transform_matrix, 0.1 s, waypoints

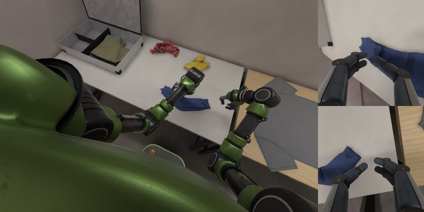R 557 -198 128, 18 0 -98, -17 -98 -3, 14, tips 0 -16 146, 12 15 146, -12 15 146. L 554 123 69, 11 62 -77, -10 -77 -63, 16, tips 0 17 145, 12 -16 147, -12 -16 146. Base. Head 26 64. Camera 89 26 782, 39 19 -90, 44 -90 0
right matrix: 0.969 -0.172 0.176 0.557 -0.175 -0.985 -0.001 -0.198 0.174 -0.029 -0.984 0.128; gripper: 0.014; thumb: 0.000 -0.016 0.146; index: 0.012 0.015 0.146; middle: -0.012 0.015 0.146
left matrix: 0.988 -0.104 0.113 0.554 -0.152 -0.766 0.625 0.123 0.022 -0.635 -0.772 0.069; gripper: 0.016; thumb: 0.000 0.017 0.145; index: 0.012 -0.016 0.147; middle: -0.012 -0.016 0.146
base: 0.000 0.000 0.000
head: 0.454 1.124

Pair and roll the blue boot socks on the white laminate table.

right matrix: 0.971 -0.174 0.162 0.557 -0.176 -0.984 0.001 -0.198 0.160 -0.029 -0.987 0.128
left matrix: 0.990 -0.104 0.091 0.558 -0.137 -0.832 0.538 0.126 0.020 -0.545 -0.838 0.075; index: 0.012 -0.016 0.146; middle: -0.012 -0.017 0.146
base: -0.001 0.000 -0.001
